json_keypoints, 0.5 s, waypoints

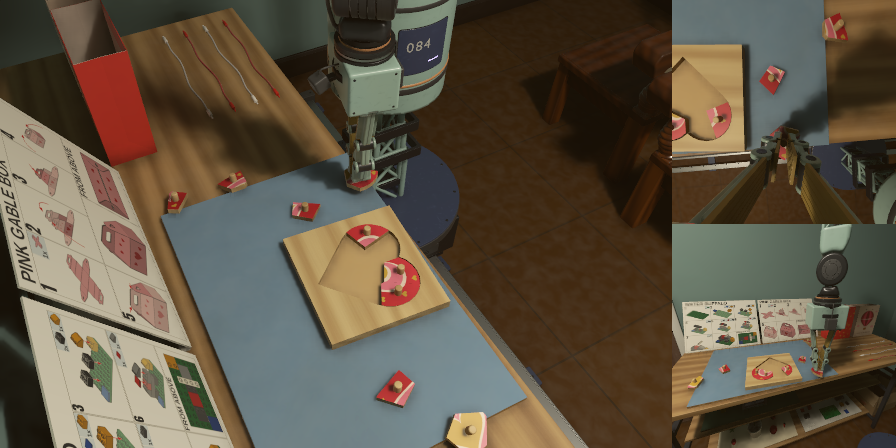R 405 -304 61, 0 0 -100, -98 22 0, 10. Base. Camera 1086 -704 827, -58 30 -76, 46 89 0
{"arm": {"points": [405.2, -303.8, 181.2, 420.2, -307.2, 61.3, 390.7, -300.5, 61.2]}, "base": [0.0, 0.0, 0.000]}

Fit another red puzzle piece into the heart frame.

{"arm": {"points": [488.5, -325.3, 214.5, 498.5, -322.2, 94.5, 478.8, -327.0, 94.5]}, "base": [-0.1, 0.0, 0.000]}
